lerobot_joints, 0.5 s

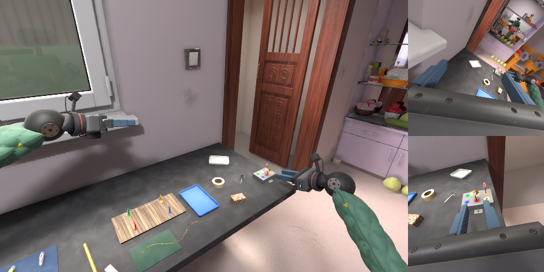R joints 34 22 -23 98 -112 54 -30, 908 -81 61, 54 78 -32, 82 -57 0, 30. L joints -14 77 28 125 -98 33 21, 693 479 302, 86 -44 -26, -38 -89 27, 110. Torso joints 521. Camera 148 30 554, 87 26 -42, 28 -96 0
{"right_j1.pos": 34.0, "right_j2.pos": 22.4, "right_j3.pos": -22.6, "right_j4.pos": 97.9, "right_j5.pos": -112.2, "right_j6.pos": 54.5, "right_j7.pos": -29.5, "right_grip.pos": 27, "left_j1.pos": -13.8, "left_j2.pos": 77.3, "left_j3.pos": 28.2, "left_j4.pos": 125.3, "left_j5.pos": -98.1, "left_j6.pos": 33.1, "left_j7.pos": 21.3, "left_grip.pos": 100, "t1.pos": 521.2}

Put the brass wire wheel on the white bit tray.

{"right_j1.pos": 33.3, "right_j2.pos": 20.3, "right_j3.pos": -22.5, "right_j4.pos": 95.7, "right_j5.pos": -110.7, "right_j6.pos": 50.9, "right_j7.pos": -33.2, "right_grip.pos": 27, "left_j1.pos": -13.8, "left_j2.pos": 77.3, "left_j3.pos": 28.2, "left_j4.pos": 125.2, "left_j5.pos": -98.1, "left_j6.pos": 33.1, "left_j7.pos": 21.3, "left_grip.pos": 100, "t1.pos": 521.2}
